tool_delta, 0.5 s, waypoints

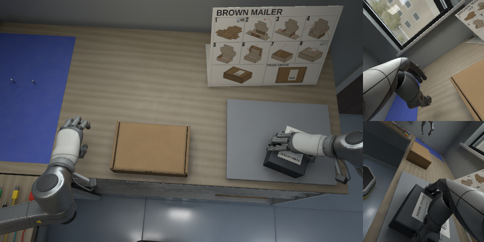R 362 943 212, -1 100 -1, -91 -1 41, 104, tips 8 -14 131, 27 120 132, 8 117 133, -9 118 130. L -292 853 246, -1 93 38, 2 38 -92, 45, tips 14 -20 134, 25 -81 136, 7 -81 135, -11 -82 131. Base. Camera 1882, 0 94 33, 100 0 0

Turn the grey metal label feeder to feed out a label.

R497501498500499545497t500531503i496472507m498486502r499491502 L499500500500500500499t499500500i500500500m500500500r500500500 B500500500
